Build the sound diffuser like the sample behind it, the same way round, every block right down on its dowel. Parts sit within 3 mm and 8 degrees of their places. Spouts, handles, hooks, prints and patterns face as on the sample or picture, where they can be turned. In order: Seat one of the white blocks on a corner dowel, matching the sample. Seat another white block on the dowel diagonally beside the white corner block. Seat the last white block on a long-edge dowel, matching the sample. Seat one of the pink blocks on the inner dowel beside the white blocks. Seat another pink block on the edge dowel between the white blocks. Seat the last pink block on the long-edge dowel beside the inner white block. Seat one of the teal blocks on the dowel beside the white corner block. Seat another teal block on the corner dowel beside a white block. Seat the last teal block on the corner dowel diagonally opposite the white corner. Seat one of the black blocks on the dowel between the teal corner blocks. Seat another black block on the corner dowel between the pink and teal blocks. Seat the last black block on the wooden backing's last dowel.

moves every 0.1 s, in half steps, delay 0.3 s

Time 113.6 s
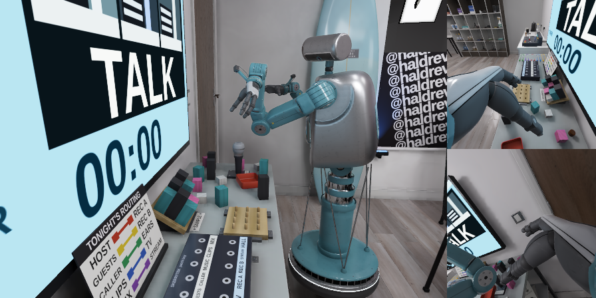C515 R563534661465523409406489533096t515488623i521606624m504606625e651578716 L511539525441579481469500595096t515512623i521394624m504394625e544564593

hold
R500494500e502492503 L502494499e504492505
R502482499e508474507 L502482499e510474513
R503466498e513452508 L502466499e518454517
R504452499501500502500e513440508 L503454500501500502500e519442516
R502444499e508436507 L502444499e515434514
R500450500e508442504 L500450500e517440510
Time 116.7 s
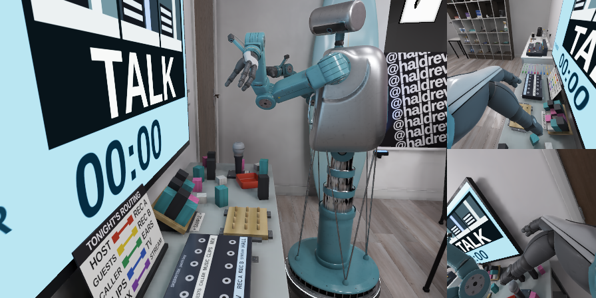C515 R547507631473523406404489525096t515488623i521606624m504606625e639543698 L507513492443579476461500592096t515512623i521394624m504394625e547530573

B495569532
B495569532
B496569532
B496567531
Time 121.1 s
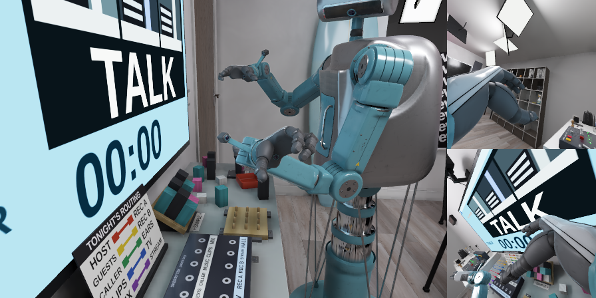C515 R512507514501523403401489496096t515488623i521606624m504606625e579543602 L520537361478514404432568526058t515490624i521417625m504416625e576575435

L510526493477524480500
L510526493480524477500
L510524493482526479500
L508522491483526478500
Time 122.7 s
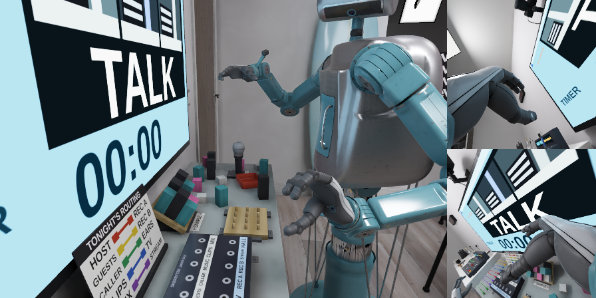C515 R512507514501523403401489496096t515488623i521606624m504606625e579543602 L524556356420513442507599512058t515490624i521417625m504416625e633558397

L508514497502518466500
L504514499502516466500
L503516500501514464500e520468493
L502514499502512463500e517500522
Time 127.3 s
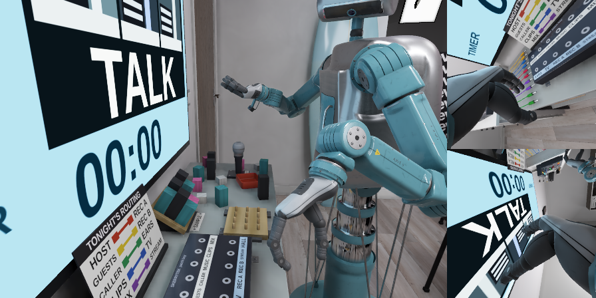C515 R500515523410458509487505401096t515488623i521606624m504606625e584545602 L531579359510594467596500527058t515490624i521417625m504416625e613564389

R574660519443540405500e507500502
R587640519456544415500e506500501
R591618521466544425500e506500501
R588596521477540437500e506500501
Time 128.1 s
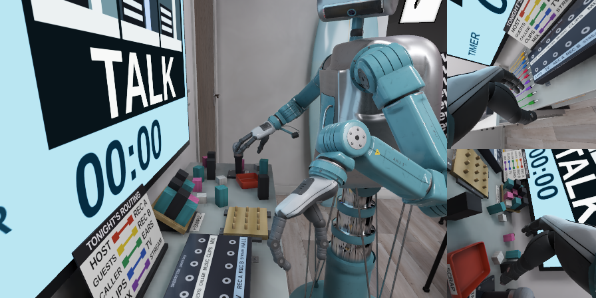C515 R524581532455585527424480438096t515488623i521606624m504606625e588546603 L531579359510594467596500527058t515490624i521417625m504416625e613564389

R515508504
R503502500499502498500
hold
hold
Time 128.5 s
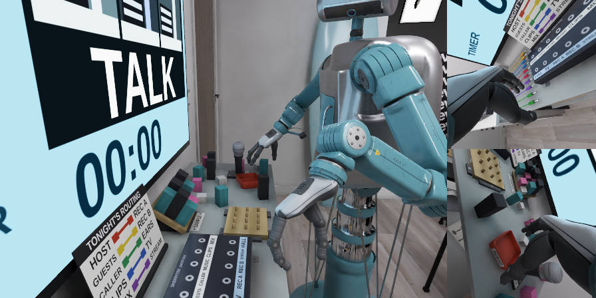C515 R539592535486595527410499456096t515488623i521606624m504606625e589546603 L531579359510594467596500527058t515490624i521417625m504416625e613564389

R500500500
R496500501t500503501i500497501m500497500
R481500504t500508501i500492501m500491500
R460498507t500512501i500489501m500488500
R437496513t500511500i500488500m500488500
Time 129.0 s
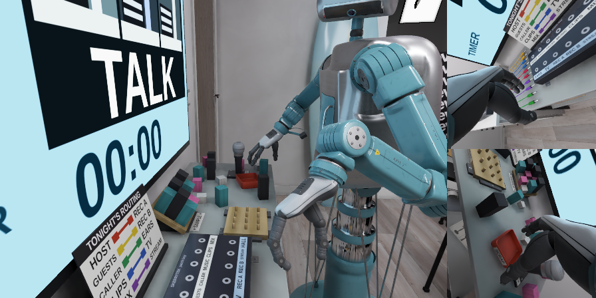C515 R539592535487595527410500456096t515488623i521606624m504606625e589547603 L531579359510594467596500527058t515490624i521417625m504416625e613564389

R420496513503498500500t500511500i500489500m500488500e462484496
R405496517t500505500i500499500m500498500e454482492
R399498519t500510500i500495500m500496500e456486488
R397502520501500502500t500503500i500498500m500497500e458490484
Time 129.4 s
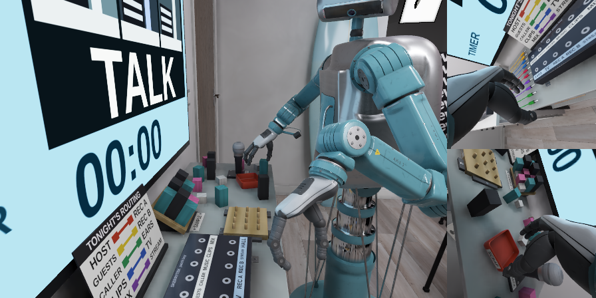C515 R532592537487595527410500456079t515500624i521593626m504594625e586545603 L531579359510594467596500527058t515490624i521417625m504416625e613564389

R399510519t500504500i500496500m500495500e459494478
R409526516501500502500t500503500m500499500e464502475
R424542512501498502500t500515499i500491500m500496500
R452550506t499500500i500499500m500498500
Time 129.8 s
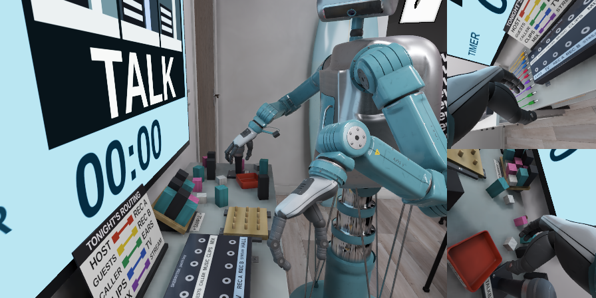C515 R511592541487595529410501456063t515509624i521587626m504588625e577542601 L531579359510594467596500527058t515490624i521417625m504416625e613564389

R478548501t500504500i500496500m500496500
R494530499501500502500t500493500i500502500m500499500
hold
Rm500501500
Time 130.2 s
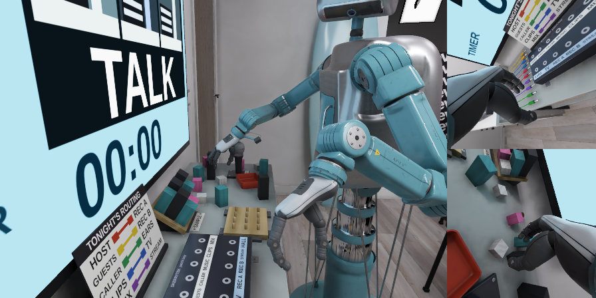C515 R496598543486595529411501455051t515517624i521581626m504584625e570544596 L531579359510594467596500527058t515490624i521417625m504416625e613564389

R502500499
Rt500501500m500499500
R502516499t500507500i500494500m500493500
R500538497500498500500t500513500i500489500m500488500
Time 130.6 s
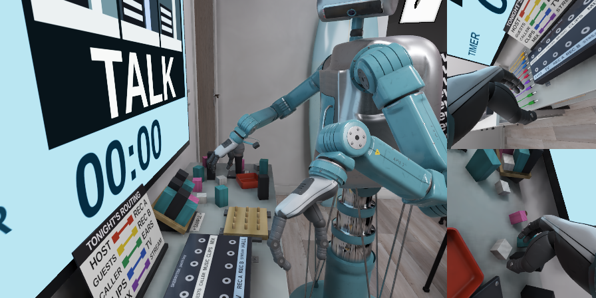C515 R494603543485594530411500455057t515511624i521583626m504583625e570545594 L531579359510594467596500527058t515490624i521417625m504416625e613564389

R502550496t500512500i500488500m500488500
R502546499t500510500i500487500m500488500
R502534499t500509500i500487500m500488500
R502518499t500499500i500497499m500499500
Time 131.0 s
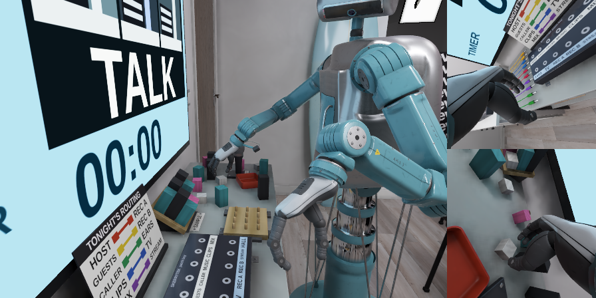C515 R495608543485594530411501454040t515520624i521575626m504574626e571547593 L531579359510594467596500527058t515490624i521417625m504416625e613564389

Rt502513497i500493497m500497498
R501506502t503526492i499488495m500495496
Rt504533489i499483494m500491496
R500504500t504531490
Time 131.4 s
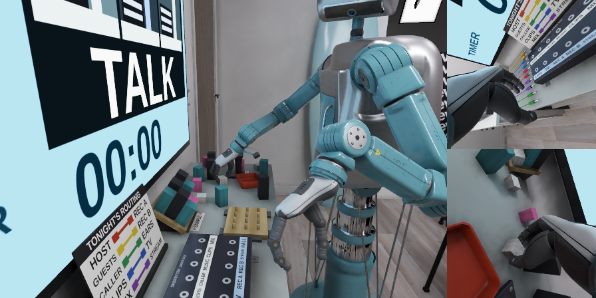C515 R495613543485594530411500454033t514520625i521568626m504568626e572549591 L531579359510594467596500527058t515490624i521417625m504416625e613564389

Ri500480494m501489497
hold
hold
R502484499500498500500
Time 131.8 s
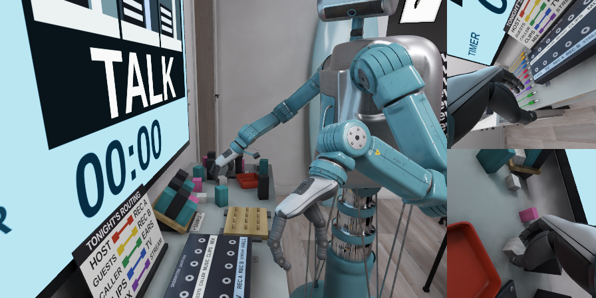C515 R495614543485594530411500454030t515523624i521568625m504568625e572550591 L531579359510594467596500527058t515490624i521417625m504416625e613564389

R505462496500496500500
R508434487500488500500t503528491i498483495m500490496e491468524
R512422473500478500500t503522494i498486496m500492497e485462524
R523424450500472500500t503524493m500491497e482468513
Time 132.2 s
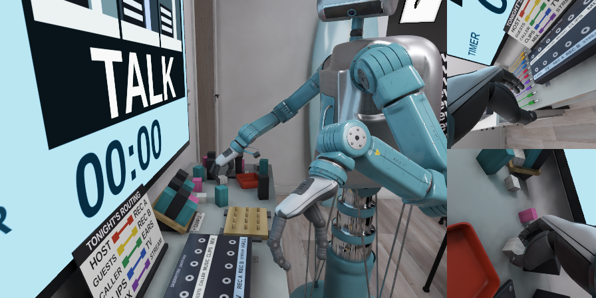C515 R495611542484594530412500453030t515523624i522568625m505568626e572549591 L531579359510594467596500527058t515490624i521417625m504416625e613564389

R533434428499470498500t503527492i499483495
R540452410499468498500t502525493i500484496
R542468403500466500500t502522494i500486496m500492497
R545480401500464500500
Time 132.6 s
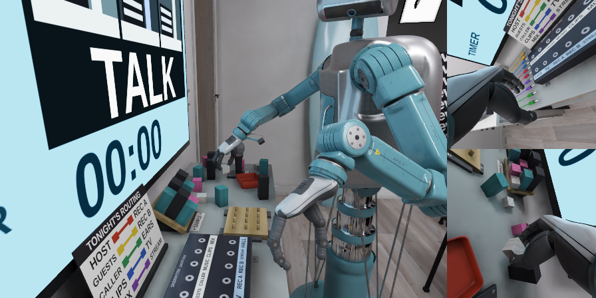C515 R498596535480594527420500440030t515523624i521568625m505568626e570543596 L531579359510594467596500527058t515490624i521417625m504416625e613564389

R545490401500464500500
R544496399500464500500
R544500399500466500500e467510450
R546504398499466498500
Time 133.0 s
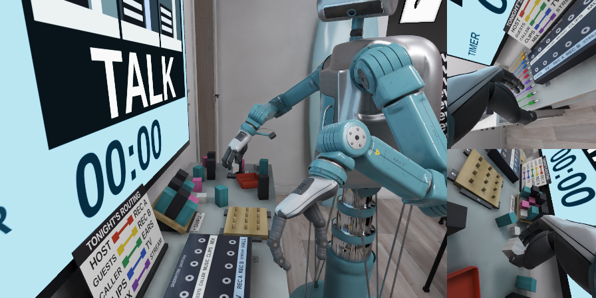C515 R507590514474594521437500422031t515523624i522568626m505568625e564543591 L531579359510594467596500527058t515490624i521417625m504416625e613564389

R544508399499466498500
R545514401500466500500
R543522405500466500500
R538536414499470498500
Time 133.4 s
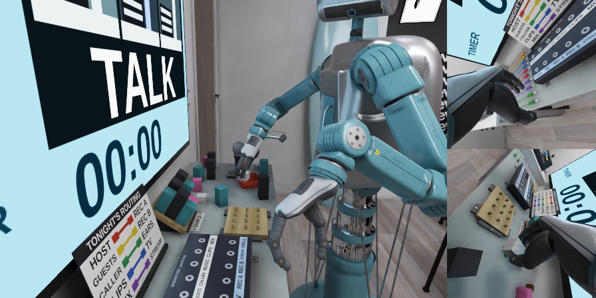C515 R516590493470594514459500409031t515523624i522568626m504568625e558546580 L531579359510594467596500527058t515490624i521417625m504416625e613564389

R531546432499476498500t502524493i499485496
R519550458500482500500t503527492i499483495m500491497
R508542481498488501500t503530490i499481494m500490496
R504526495t503531490i499480494m500489496
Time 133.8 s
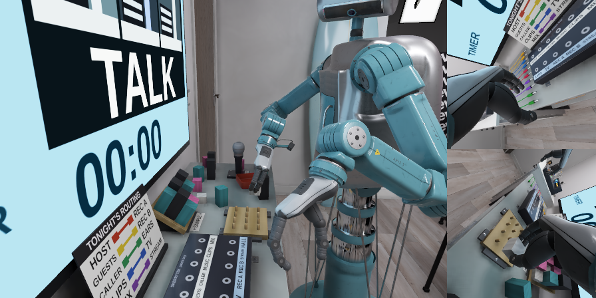C515 R524596473468594507480501402031t515523624i522568626m504568625e554549567 L531579359510594467596500527058t515490624i521417625m504416625e613564389

Rt502524493i499485496m500491497
Rt502522494i499486496m500492497
hold
hold
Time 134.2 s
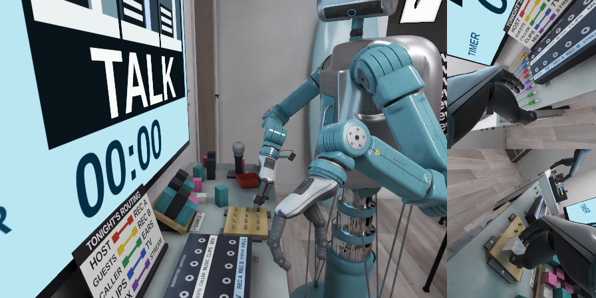C515 R526604469467594504487500401030t515523624i521568626m504568625e555552562 L531579359510594467596500527058t515490624i521417625m504416625e613564389

R497500500499494496500
R496498498498490494500
R497502500
R500508500499498498500
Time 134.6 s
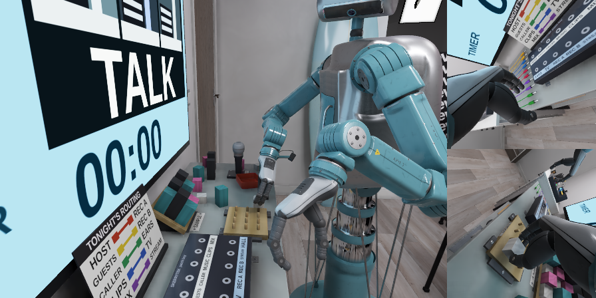C515 R526604469467594504488500401031t515523624i521568626m504568625e555552562 L531579359510594467596500527058t515490624i521417625m504416625e613564389

R500516500
R500518500
R501518502
R501518502t502524493i499485496
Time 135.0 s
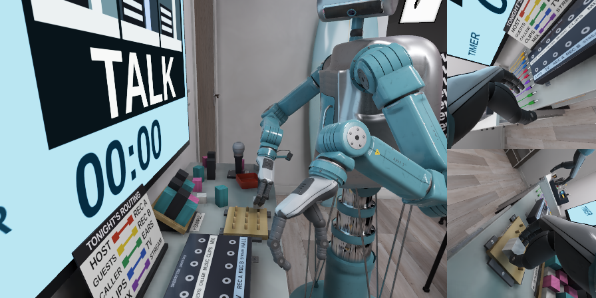C515 R526605469470595502492499400031t515523624i521568626m504568625e554551563 L531579359510594467596500527058t515490624i521417625m504416625e613564389

R502524503502504499500t503527492i499484495m500491497
R502528503t504530490i500482494m500490496
R504526505502504499500t506531490i500481494m501489496
Rt506530490i500480493
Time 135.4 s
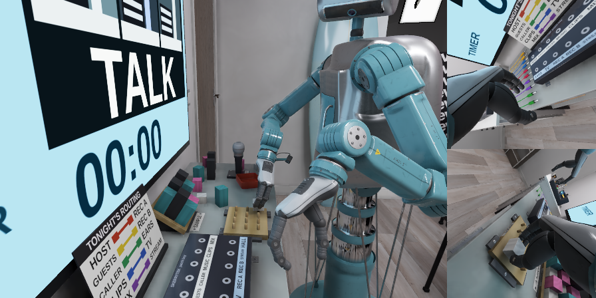C515 R526607469469595501492498400030t513523624i521568625m504568625e555552562 L531579359510594467596500527058t515490624i521417625m504416625e613564389

hold
R502520506
hold
R502516506t503516497i499490498m500494499
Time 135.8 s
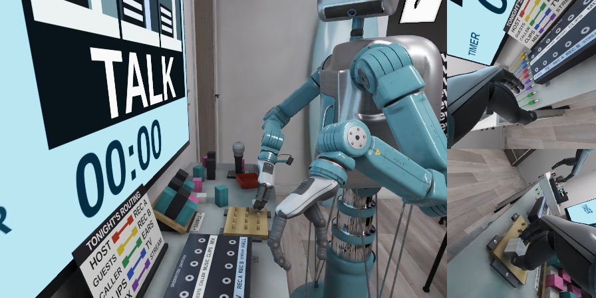C515 R526608469469595501490498401030t511523624i522567625m504569625e556553562 L531579359510594467596500527058t515490624i521417625m504416625e613564389

R501512504502500499500t501500500i499500500m500499500
R500508503t500499500i500501500m500501500
R498502501500500500500t501499500i500501500m500501500
R496480501499500496500t500498500i501501500m500502500e484482502
R490450503501502484500t500498500i500502500m500502500
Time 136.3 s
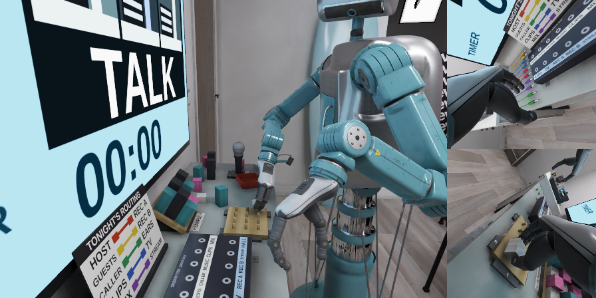C515 R526608469469595502490498401033t510521624i521568625m504570626e556553562 L531579359510594467596500527058t515490624i521417625m504416625e613564389

R488446501501502482500t500498500i500502500m500503500
R494468499499500488500t500499500m500501500
Rt502500501i500502500m500501500
Rt503501501i500502500
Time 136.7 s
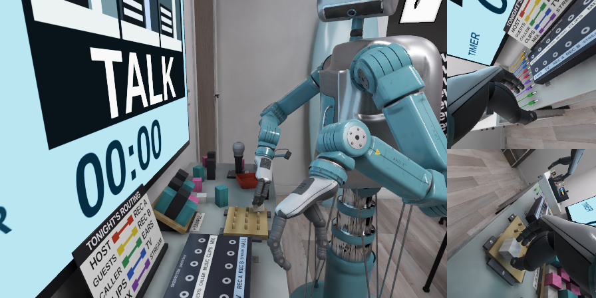C515 R525602469475597502489499401037t511519624i522570625m504572626e552550562 L531579359510594467596500527058t515490624i521417625m504416625e613564389

Rt503501501
Rt503504500i499497500m500496500
R498502501501500494500t502509500i499491500m500491500
R498502501501502492500t501514500i500488500m500487500
R497500500500502490500t500513500i500488500m500487500
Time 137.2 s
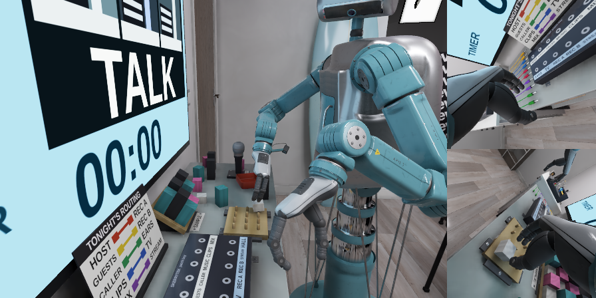C515 R525600469478598501489499401039t513519625i522573625m504574626e550547563 L531579359510594467596500527058t515490624i521417625m504416625e613564389

R499502498499500488500t500505500i500494500m500494500
R497502500500500487500t500505499i500496499m500496499
R498502501502500489500t500502499
R498502501502502489500t500502500
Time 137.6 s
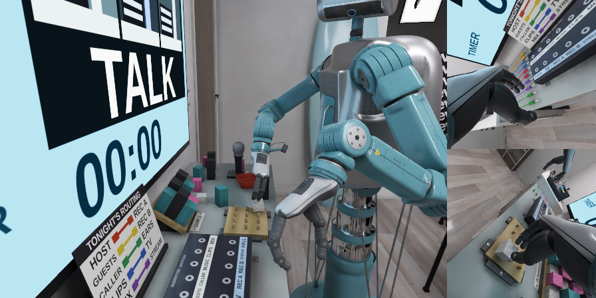C515 R524600469483599502488500401014t515532625i521561626m504561626e550546562 L531579359510594467596500527058t515490624i521417625m504416625e613564389

R500502500499502488500
R499502498499500488500
R497502500499500488500t500501500i500500501
R497502500502500489500
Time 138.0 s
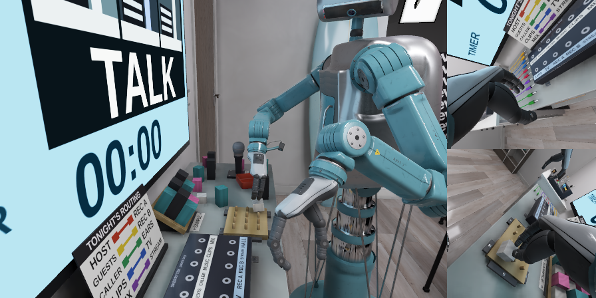C515 R524601469492600502488501401007t515536624i521557625m504557625e549545561 L531579359510594467596500527058t515490624i521417625m504416625e613564389

R498502501502500489500
R500508500500500493500
R501516502
R504526505500500500500
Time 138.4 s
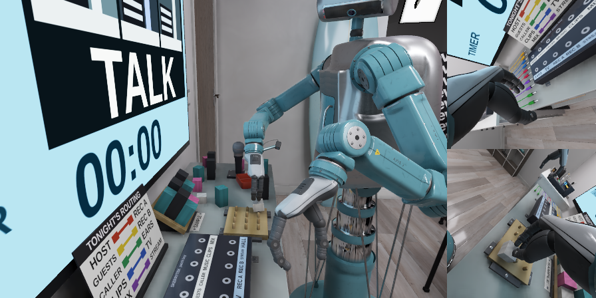C515 R524601469500600502488502401006t515536625i521557626m504557625e548545560 L531579359510594467596500527058t515490624i521417625m504416625e613564389

R506534508503500500500
R508546511
R505554514i500501500
R505548514
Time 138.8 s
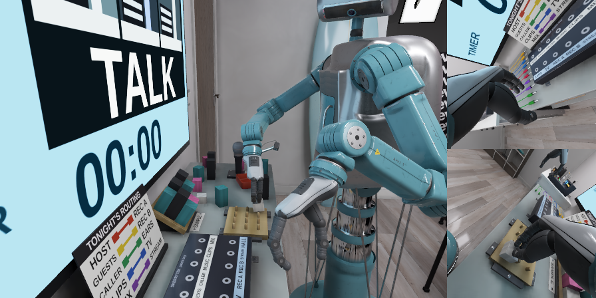C515 R525603469503600501488502401005t515536625i521556625m504557625e548545559 L531579359510594467596500527058t515490624i521417625m504416625e613564389

R505540514
Rm500500501
R504540512506500498500
hold
